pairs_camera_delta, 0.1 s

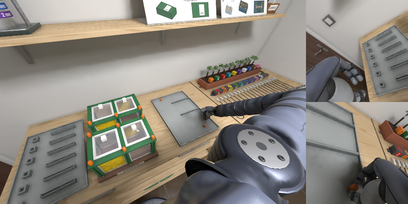R 391 116 845, 0 72 69, 9 -69 72, 3, tips 15 34 124, 16 61 125, 7 43 72, -10 40 64, -22 39 57. L -520 264 220, 0 72 69, 62 54 -56, 18, tips 15 -30 124, 24 -63 125, 6 -64 126, -10 -40 66, -22 -39 59. Base. Head -38 44. Camera 694, 0 -72 -69

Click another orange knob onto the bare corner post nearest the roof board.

R: position x=+0 y=+0 z=+0 grip=-3 thumb thumb_x=+1 thumb_y=+10 thumb_z=-3 index index_x=+2 index_y=-10 index_z=-3 middle middle_x=+0 middle_y=+0 middle_z=-3 ring ring_x=+0 ring_y=+0 ring_z=-3 little little_x=+1 little_y=+0 little_z=-1 | L: position x=+0 y=+0 z=+0 thumb thumb_x=+0 thumb_y=+0 thumb_z=+0 index index_x=+0 index_y=+0 index_z=+0 middle middle_x=+0 middle_y=-1 middle_z=+0 ring ring_x=+0 ring_y=-1 ring_z=-1 little little_x=+0 little_y=+0 little_z=+0 | base forward=+0 left=+0 turn_left=+0.0 | head pan=+0.1 tilt=+0.0
